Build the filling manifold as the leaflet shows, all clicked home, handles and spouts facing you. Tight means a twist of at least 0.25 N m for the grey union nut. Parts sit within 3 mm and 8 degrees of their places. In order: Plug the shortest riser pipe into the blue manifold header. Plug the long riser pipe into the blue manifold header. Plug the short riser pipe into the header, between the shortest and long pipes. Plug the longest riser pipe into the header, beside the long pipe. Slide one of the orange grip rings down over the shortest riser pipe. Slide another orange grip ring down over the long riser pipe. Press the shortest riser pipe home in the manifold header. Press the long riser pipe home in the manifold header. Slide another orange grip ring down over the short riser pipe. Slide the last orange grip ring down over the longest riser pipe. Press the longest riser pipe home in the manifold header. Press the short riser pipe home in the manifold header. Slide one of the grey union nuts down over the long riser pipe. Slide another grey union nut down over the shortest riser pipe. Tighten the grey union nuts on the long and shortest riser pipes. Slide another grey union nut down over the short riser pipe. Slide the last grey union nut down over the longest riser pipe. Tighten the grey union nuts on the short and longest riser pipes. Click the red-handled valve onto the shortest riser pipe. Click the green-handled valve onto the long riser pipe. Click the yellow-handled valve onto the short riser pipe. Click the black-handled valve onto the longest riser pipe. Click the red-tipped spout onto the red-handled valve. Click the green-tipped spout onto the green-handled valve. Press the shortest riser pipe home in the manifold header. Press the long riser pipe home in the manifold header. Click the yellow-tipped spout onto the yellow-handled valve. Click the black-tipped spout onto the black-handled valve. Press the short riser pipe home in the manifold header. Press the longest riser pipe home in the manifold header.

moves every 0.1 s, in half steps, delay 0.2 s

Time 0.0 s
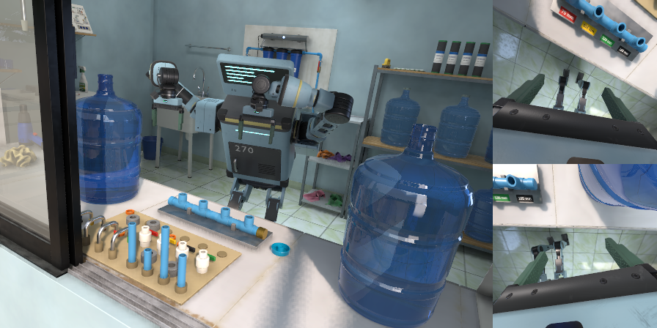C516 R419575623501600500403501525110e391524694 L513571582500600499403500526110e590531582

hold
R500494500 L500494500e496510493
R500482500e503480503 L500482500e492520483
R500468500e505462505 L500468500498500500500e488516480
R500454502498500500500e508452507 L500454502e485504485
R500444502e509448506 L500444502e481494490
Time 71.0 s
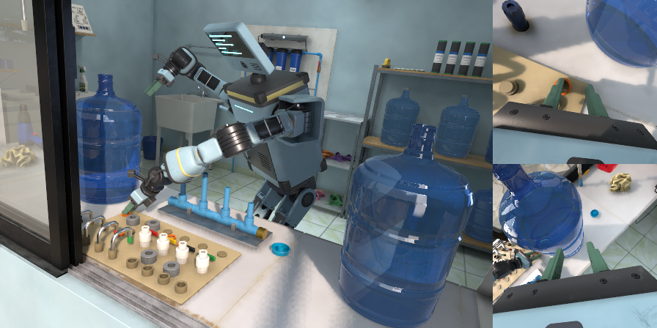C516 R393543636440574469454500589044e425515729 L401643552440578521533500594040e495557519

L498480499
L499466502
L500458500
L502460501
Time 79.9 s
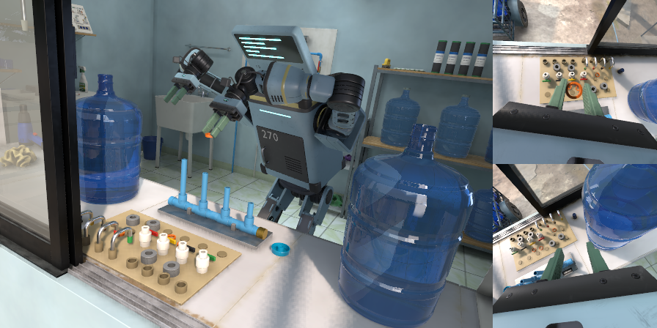C516 R427543589453574452429501570044e429515689 L475553510453574452428500570030e575512512

B519531561
B520533566
B520534568
B520532565
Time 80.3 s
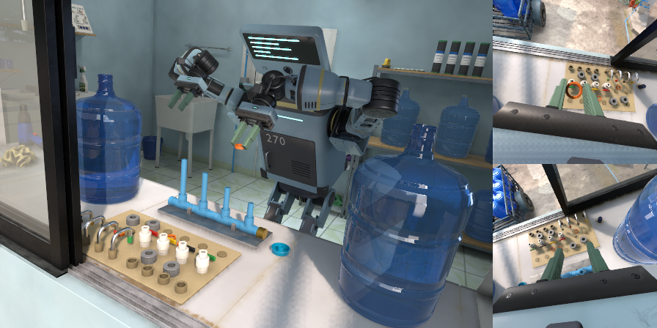C516 R442543552462574445418500557044e426515655 L503553482462574445418500557030e597512503

B518529560
B515524549
B511518536
B507510522
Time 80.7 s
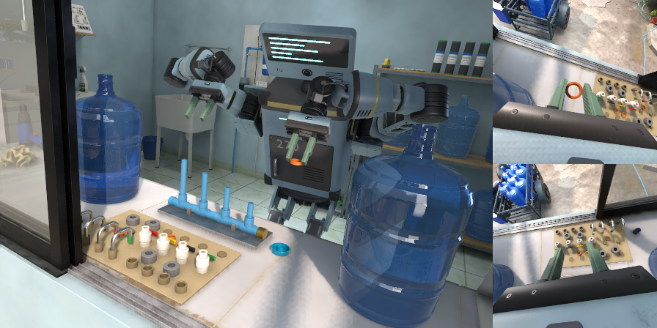C516 R466543515473574439408500540044e430515612 L539553458473574439408499540030e628512497

hold
hold
hold
hold
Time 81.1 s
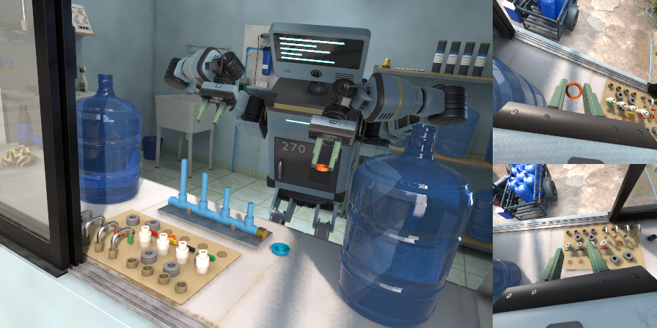C516 R474543506477574437406500535044e434515596 L550553453477574438406500535030e640512496

hold
hold
hold
hold
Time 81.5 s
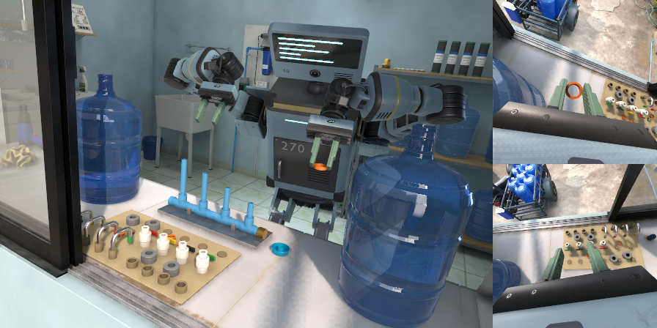C516 R473543506477574437406500535044e434515597 L549553453477574437406500535030e640512496

hold
hold
R489514499500502500497
R477530501500504500500
R459552503500506500500
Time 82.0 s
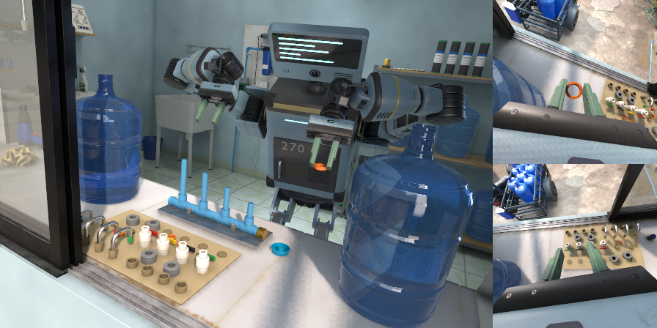C516 R473543506477574437406500535044e434515597 L549553453477574437406500535030e640512496

R442570502500508500500
R434582502500508500500
R434582502500510500500e483542533
R432584503500510500500e488538529
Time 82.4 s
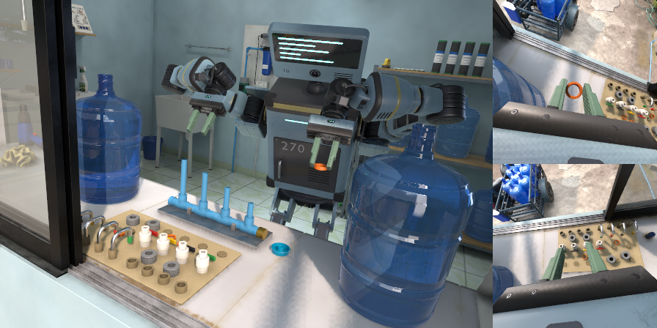C516 R465554507474574438408500539041e431522600 L549553453477574437406500535030e640512496

R431584501500510500500e488538529
R432586503500510500500
R432586503500510500500
R431586501500510500500
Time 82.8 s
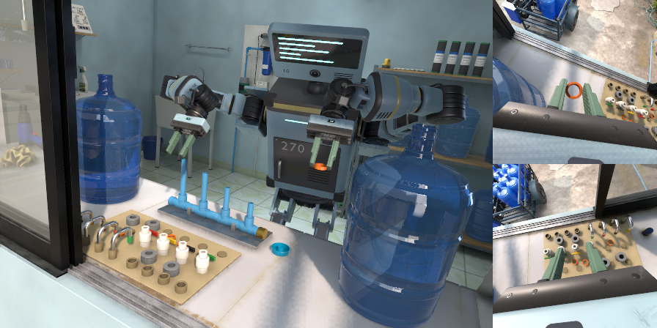C516 R449573507470574440411500545041e428532607 L549553453477574437406500535030e640512496

R432584503500510500500
R434584502500510500500
R432586503498510501500e499522503
R432586503498510501500e500518494
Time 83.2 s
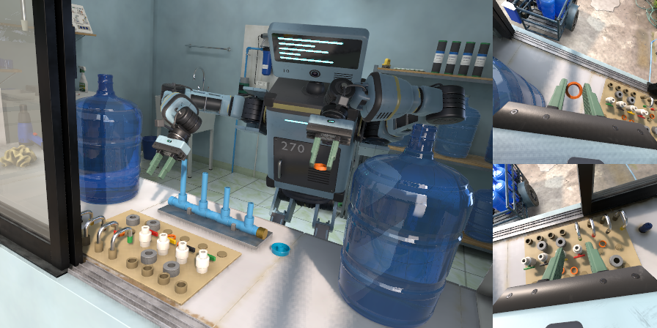C516 R434592508465575443415500552041e426540610 L549553453477574437406500535030e640512496

R432584503500510500500
R435584502500508500500
R437582501500508500500
R450574501500508500500
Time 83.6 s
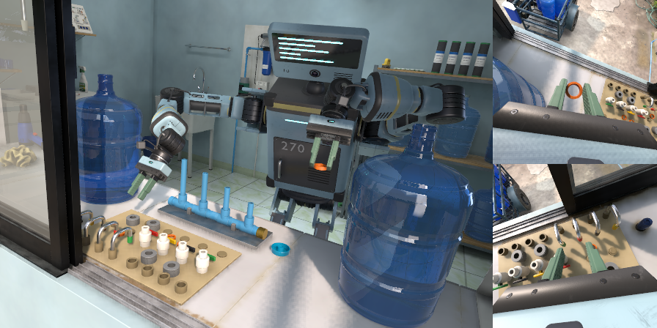C516 R419611508461574446419500559041e426544609 L549553453477574437406500535030e640512496

R465564501500506500500
R483542499e503512482
R494524500e501504491
Re501502496
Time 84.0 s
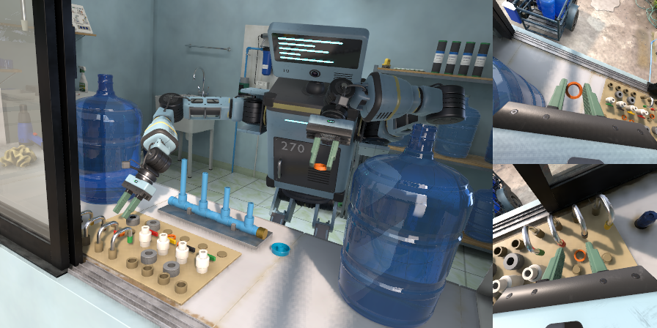C516 R408628509458575448422500563041e427550605 L549553453477574437406500535030e640512496

hold
hold
hold
hold
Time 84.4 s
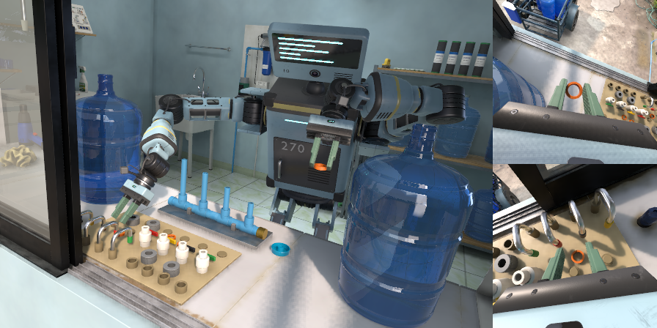C516 R407631509458575448422500563041e427551604 L549553453477574437406500535030e640512496

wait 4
R500512500
R499528498498500501500
R499542498
R499548498
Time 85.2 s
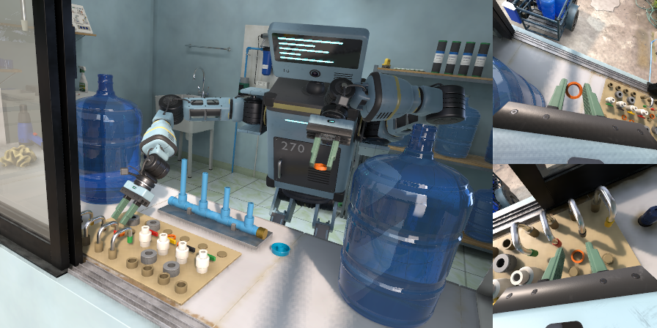C516 R407633509458575448422500563041e427551603 L549553453477574437406500535030e640512496

R499540498
R499526498
R500512500
hold
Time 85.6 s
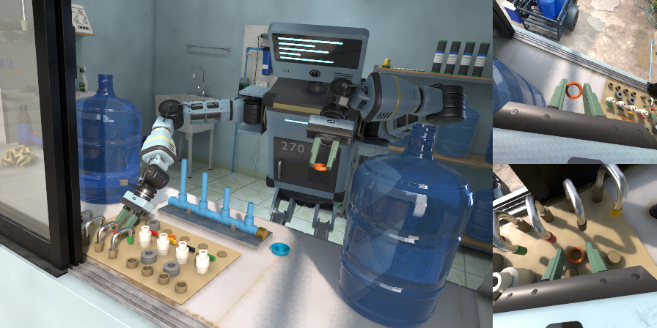C516 R407642508458574448422500563041e428556600 L549553453477574437406500535030e640512496

hold
R500500500500502500460
hold
R500500500500500500500
hold
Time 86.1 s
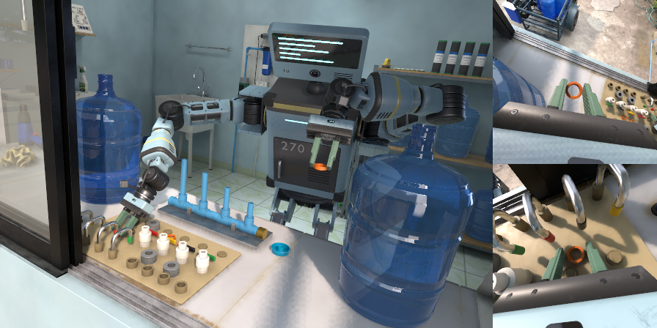C516 R407643508458574448423500563040e428557599 L549553453477574437406500535030e640512496

hold
hold
R500490500
R502476499e497482503
R508454498500498500500
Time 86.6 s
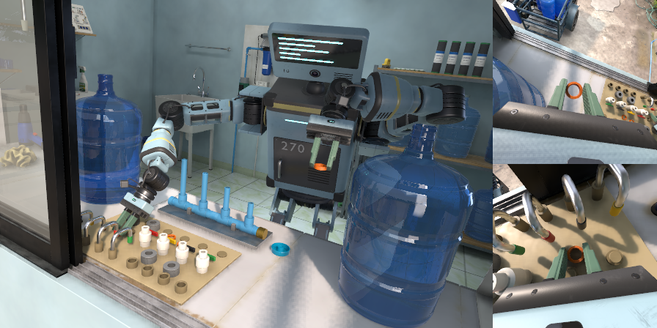C516 R407643508458574448423500563030e428557599 L549553453477574437406500535030e640512496

R515436493500496500500
R531422486500494500500
R548416480502490499500
R557414475502488499500e499462503
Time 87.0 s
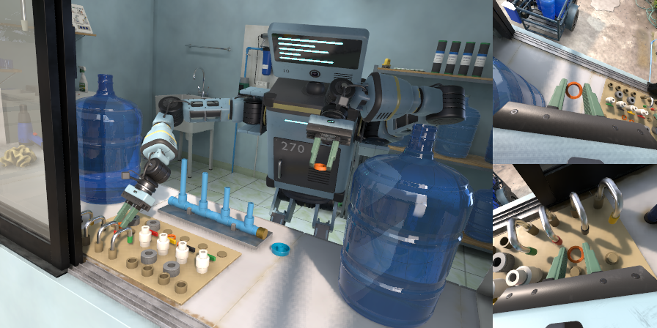C516 R408634507458574447422500562030e427552602 L549553453477574437406500535030e640512496

R563414474500486500500
R563418474500486500500
R563416474500486500500
R562414472500486500500
